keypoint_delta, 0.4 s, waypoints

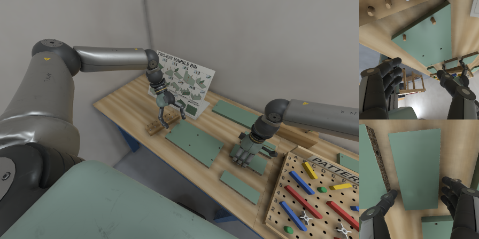R 313 611 283, 1 100 -1, -61 0 -79, 95, tips 0 -57 145, 23 56 147, 0 56 147, -23 56 147. L -26 509 414, 38 76 -52, 91 -21 36, 75, tips 0 48 145, 23 -45 147, 0 -45 147, -23 -45 147. Base. Camera 636, 0 77 64, 100 0 0

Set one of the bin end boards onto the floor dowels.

R501507500502499503497500496t500499500i500500500m500500500r500500500 L500500500t500500500i500499500m500500500r500499500 B500500500
